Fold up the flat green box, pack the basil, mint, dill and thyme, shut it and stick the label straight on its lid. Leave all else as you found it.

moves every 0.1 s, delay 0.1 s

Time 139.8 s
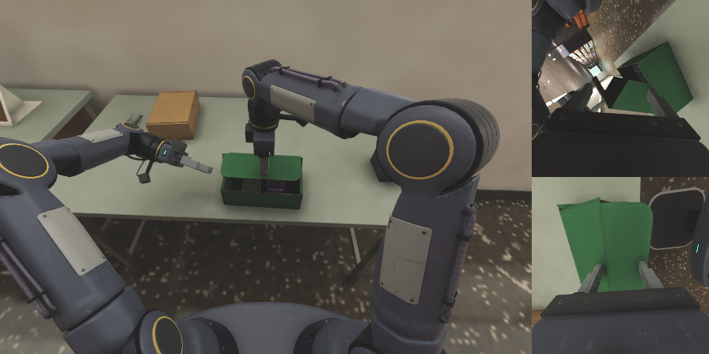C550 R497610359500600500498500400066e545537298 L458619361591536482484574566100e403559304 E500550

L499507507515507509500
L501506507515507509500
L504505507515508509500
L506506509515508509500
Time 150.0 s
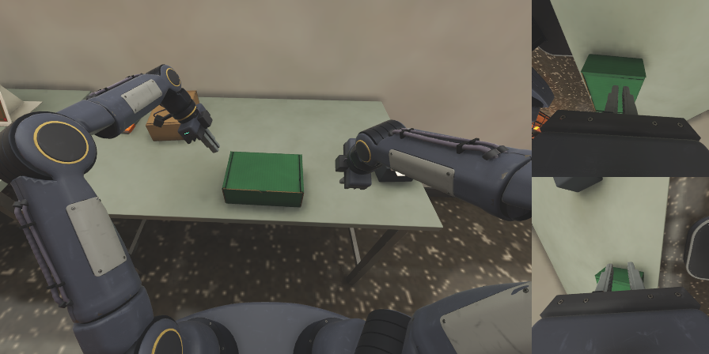C550 R554617355502589546495546411026e568526263 L460618383542590497506500600000e422551308 E500550

R551500499516498499500
R548502500517498499500
R540503500515499500500
R533504500513499500500e509504493
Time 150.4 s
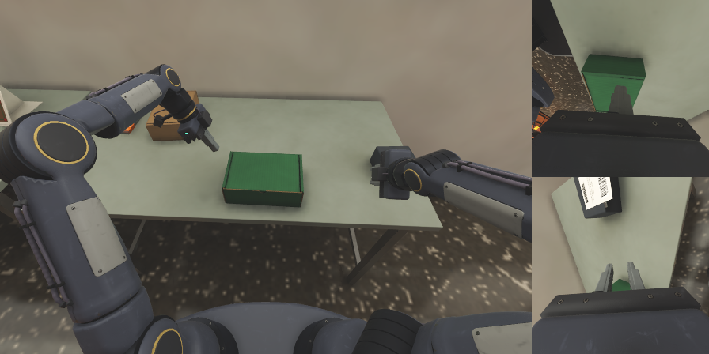C550 R575617355501576565497565424026e580530252 L459618383542591497506500600000e421551308 E500550

R532503501512499499500e512506496
R531502502512498499500e520510495
R531503500511499499500
R532504500511499499500
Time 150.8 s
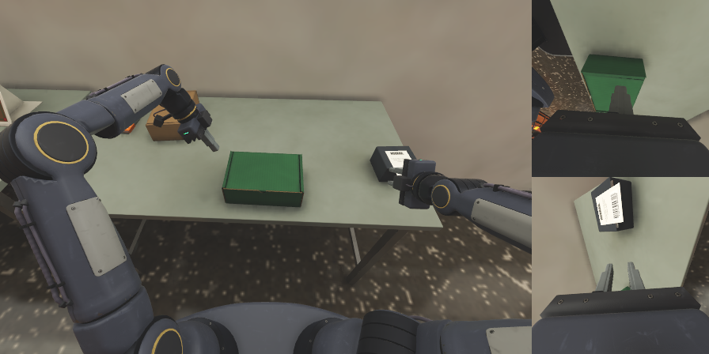C550 R588618356500563577499577437026e586533249 L459618383542590497506500600000e421551308 E500550

R538505500513499500500
R544506501517498500500e557549476
R542507501518498499500e556560473
R535510504517498499500e550566477
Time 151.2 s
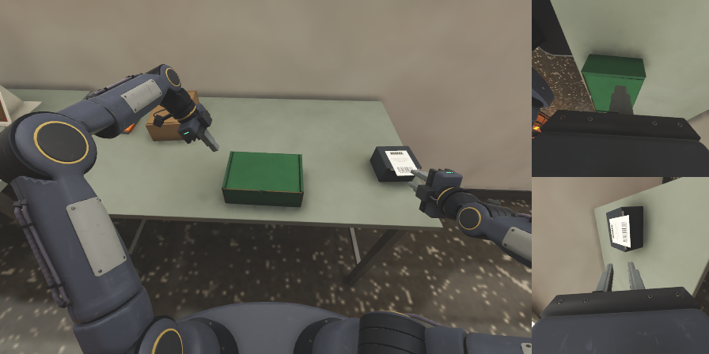C550 R604621357498546589500589454026e606547241 L459618383542591497506500600000e421551308 E500550

R525520512510499500500
R517529520
R508521516
hold
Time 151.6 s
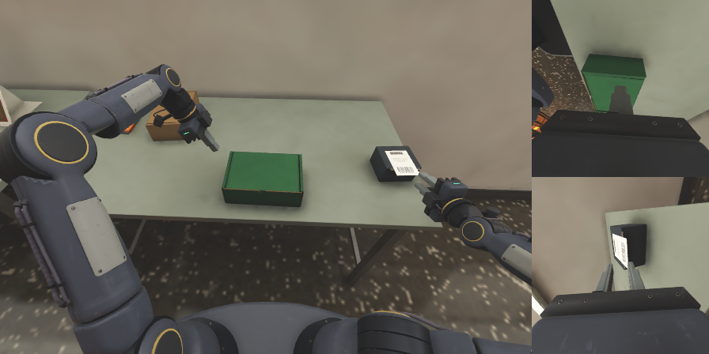C550 R614630363496534594501594466026e623570239 L459618383542591497506500600000e421551308 E500550

hold
R499498498
hold
hold
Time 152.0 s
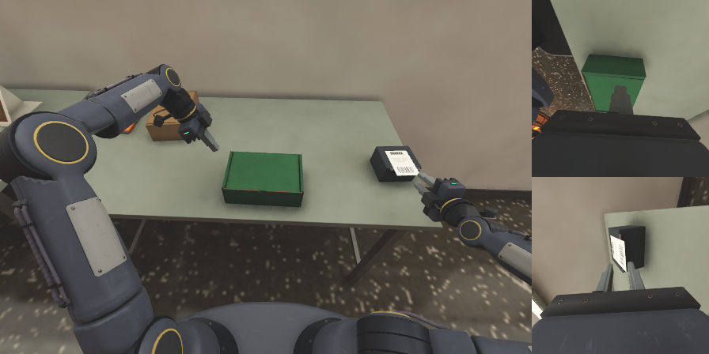C550 R614631364496535594501594465026e624571241 L459618383542591497506500600000e421551308 E500550

hold
R498498499 L499500499
hold
R499499499501500500500
hold
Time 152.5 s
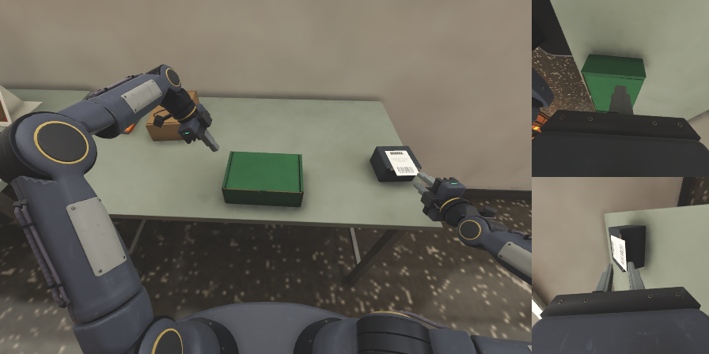C550 R614630364497535594501594465026e623570241 L459619383542591497506500600000e421551308 E500550

L499499499
R499505506
R498515517
R498518525
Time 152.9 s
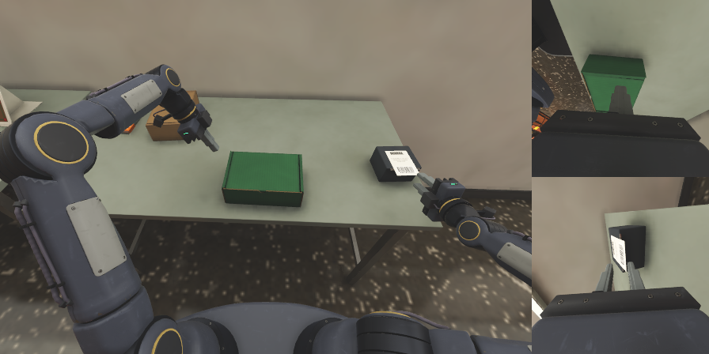C550 R614631364497534594501594466026e624571243 L459619383542591497506500600000e421551308 E500550

R498512527
R499504522500501499474
R499499514
R499496507
